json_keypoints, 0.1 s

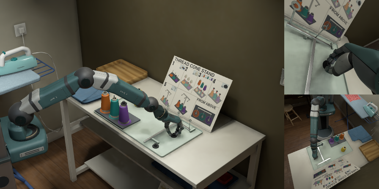R 765 -209 25, 5 -2 -100, 95 -30 5, 17, tips 15 30 124, 24 62 125, 7 63 125. Base. Camera -206 -1654 1274, 41 76 -50, 87 -49 -1
{"arm": {"points": [758.8, -206.9, 145.1, 746.8, -203.2, 24.3, 782.4, -214.5, 26.2], "thumb": [15.0, 30.2, 123.9], "index": [24.0, 62.5, 125.3], "middle": [6.6, 62.8, 124.9]}, "base": [0.0, 0.0, 0.000]}

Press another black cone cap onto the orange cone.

{"arm": {"points": [759.1, -206.9, 142.4, 750.2, -204.2, 21.7, 779.8, -213.6, 23.3], "thumb": [15.0, 33.2, 123.9], "index": [24.0, 57.5, 125.3], "middle": [6.6, 58.8, 124.9]}}
